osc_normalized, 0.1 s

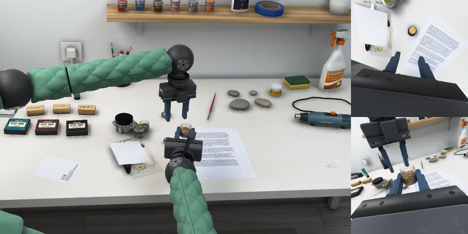R 969 -89 887, 83 56 0, 56 -83 0, 34. L 1014 -14 893, 0 1 -100, 87 -50 0, 48. Camera -75 -838 1754, 67 51 -54, 63 -78 5

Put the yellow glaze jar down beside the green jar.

[0.001, 0.002, -0.001, 0.000, 0.000, 0.000, 0.55, -0.043, -0.071, 0.081, 0.008, -0.009, -0.105, 0.12]
